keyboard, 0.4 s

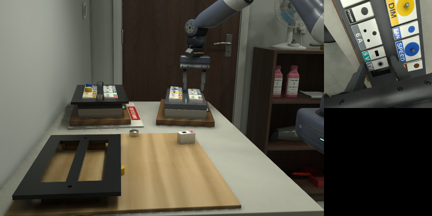R 127 218 1270, 0 100 0, -100 0 5, 56. Base. Camera 308, 1 23 97, 100 -2 0

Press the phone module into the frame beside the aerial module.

> a1 r32 s12 q1
